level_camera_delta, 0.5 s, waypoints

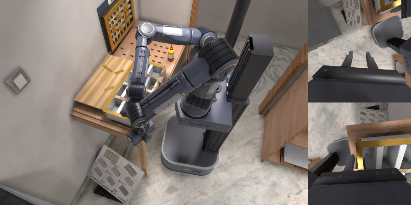R -90 966 576, 0 100 1, -93 0 37, 31. L -62 827 362, 0 100 1, 72 -1 69, 40. Base. Camera 1879, -1 83 56, 100 2 0

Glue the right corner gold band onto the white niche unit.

R471469549500481500500 L500500501500500500500 B500500500
